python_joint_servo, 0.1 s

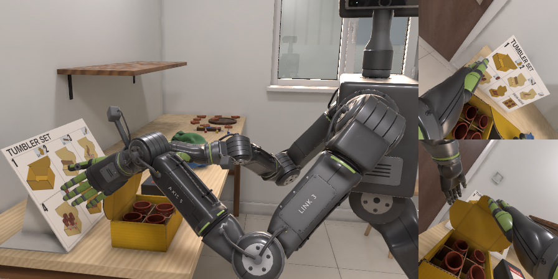R joints 39 3 -60 104 -26 -68 55, 532 108 177, 66 18 -73, 70 19 69, 31, tips 56 103 74, 27 146 94, 4 154 101, -18 147 95, -40 123 85. L joints 33 27 -7 100 41 -68 99, 627 218 218, 52 -82 -26, -66 -57 48, 30, tips 56 -104 74, 27 -144 97, 4 -153 102, -17 -145 97, -40 -120 88. Torso joints 408. Base. Camera 103 972 507, 31 -92 -24, -95 -32 1
right.servo_j([0.679, 0.044, -1.047, 1.813, -0.449, -1.178, 0.959])
right.gripper.move(0.031)
right.move_thumb(0.056, 0.103, 0.074)
right.move_index(0.027, 0.146, 0.094)
right.move_middle(0.004, 0.154, 0.101)
right.move_ring(-0.018, 0.147, 0.095)
right.move_little(-0.040, 0.123, 0.085)
left.servo_j([0.582, 0.473, -0.130, 1.737, 0.714, -1.186, 1.736])
left.gripper.move(0.030)
left.move_thumb(0.056, -0.104, 0.074)
left.move_index(0.027, -0.144, 0.097)
left.move_middle(0.004, -0.153, 0.102)
left.move_ring(-0.017, -0.145, 0.097)
left.move_little(-0.040, -0.120, 0.088)
torso.move(0.408)
base.move(0.000, 0.000, 0.000)

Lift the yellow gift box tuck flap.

right.servo_j([0.642, 0.053, -1.061, 1.797, -0.447, -1.181, 0.976])
right.gripper.move(0.026)
right.move_index(0.028, 0.138, 0.102)
right.move_middle(0.005, 0.150, 0.106)
right.move_ring(-0.018, 0.139, 0.104)
right.move_little(-0.040, 0.122, 0.085)
left.move_thumb(0.055, -0.104, 0.075)
left.move_index(0.027, -0.143, 0.097)
left.move_little(-0.040, -0.123, 0.085)
